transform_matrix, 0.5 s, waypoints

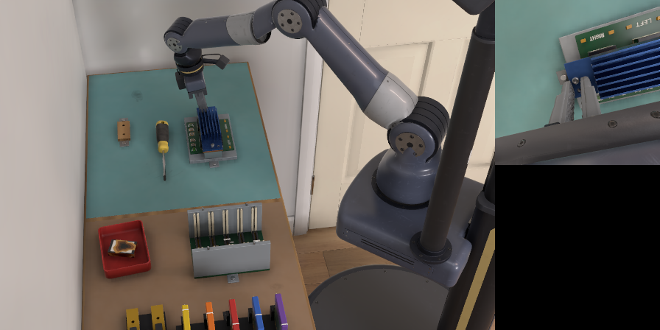R 626 23 55, -14 -12 -98, -66 75 0, 12. Base. Camera -256 1214 1245, 38 -61 -69, -85 -53 0
matrix: -0.740 -0.659 -0.137 0.626 -0.648 0.752 -0.120 0.023 0.182 0.000 -0.983 0.055; gripper: 0.012
base: 0.000 0.000 0.000

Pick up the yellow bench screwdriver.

matrix: -0.741 -0.658 -0.131 0.626 -0.648 0.753 -0.116 0.023 0.175 -0.001 -0.985 0.069; gripper: 0.016
